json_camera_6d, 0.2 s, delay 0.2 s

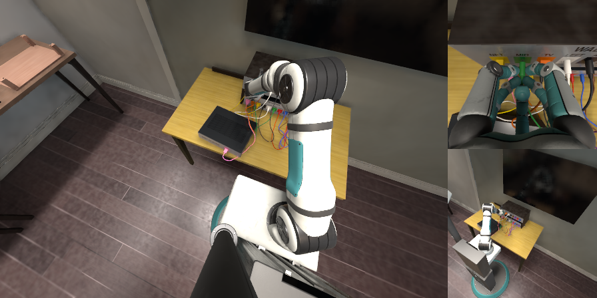R 198 -353 916, 26 -31 91, 33 92 22, 18, tips 0 -22 147, 21 -7 147, 6 5 143, 12 -17 93, -8 -5 143. Base. Camera 1637, 0 -42 -91
{"arm": {"position": [0.198, -0.353, 0.916], "rotation": [0.905, -0.249, -0.345, 0.335, 0.917, 0.216], "gripper": 0.018, "thumb": [0.000, -0.022, 0.147], "index": [0.021, -0.007, 0.147], "middle": [0.006, 0.005, 0.143], "ring": [0.012, -0.017, 0.093], "little": [-0.008, -0.005, 0.143]}, "base": [0.000, 0.000, 0.000]}

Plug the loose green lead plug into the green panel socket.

{"arm": {"position": [0.200, -0.355, 0.917], "rotation": [0.905, -0.249, -0.345, 0.334, 0.917, 0.216], "gripper": 0.018, "thumb": [0.000, -0.022, 0.147], "index": [0.021, -0.007, 0.146], "middle": [-0.005, -0.006, 0.132], "ring": [0.012, -0.017, 0.094], "little": [0.005, 0.003, 0.133]}, "base": [0.000, 0.000, 0.000]}
